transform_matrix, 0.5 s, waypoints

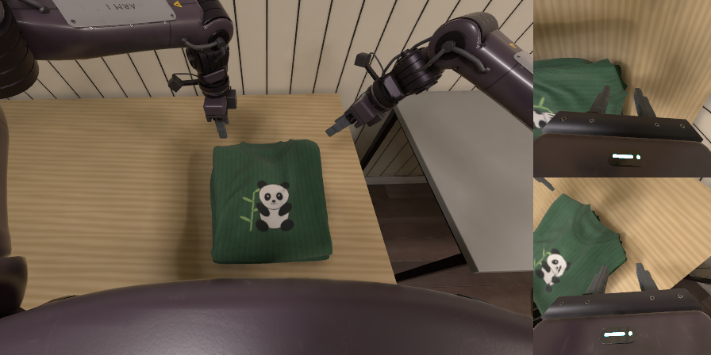R 556 -187 170, 17 49 -86, 79 -58 -18, 50. L 577 117 146, 0 1 -100, 100 0 0, 44. Base. Head 0 58. Camera 126 -2 606, 53 0 -85, 0 -100 0
right matrix: 0.586 0.793 0.165 0.556 0.649 -0.581 0.491 -0.187 0.486 -0.181 -0.855 0.170; gripper: 0.050
left matrix: -0.001 1.000 0.003 0.577 1.000 0.001 0.005 0.117 0.005 0.003 -1.000 0.146; gripper: 0.044
base: 0.000 0.000 0.000
head: -0.003 1.012

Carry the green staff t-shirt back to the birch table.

right matrix: 0.405 0.908 0.109 0.565 0.846 -0.417 0.331 -0.169 0.346 -0.042 -0.937 0.166
left matrix: -0.002 1.000 0.003 0.572 1.000 0.002 0.005 0.121 0.005 0.003 -1.000 0.140; gripper: 0.041
head: -0.005 1.011
